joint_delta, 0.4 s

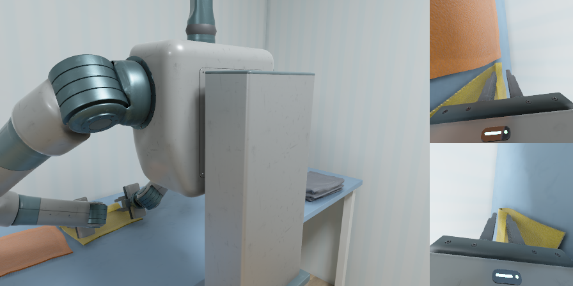R joints 65 21 -123 100 -12 -83 33, 665 -94 33, 91 -1 -41, -41 1 -91, 28. L joints 54 27 -107 101 -20 -78 20, 664 106 34, 91 0 -40, 40 0 91, 28. Torso joints 815. Base. Camera -443 455 563, 69 -69 -22, -71 -71 1

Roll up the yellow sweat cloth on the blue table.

R506503490502501501509500 L500507500502497504501500 B500500500
